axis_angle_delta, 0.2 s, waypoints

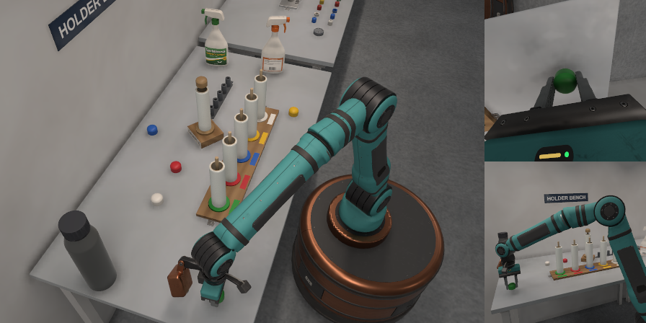R 483 604 45, 0 0 -100, 1 100 0, 39. Base. Camera 304 1065 1145, 16 -65 -74, -97 -25 1

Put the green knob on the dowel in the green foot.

position: 1.2 -4.2 4.6; rotation: -0.84 0.23 -0.49 0.1; gripper: 3.0
base: 0.0 0.0 0.0
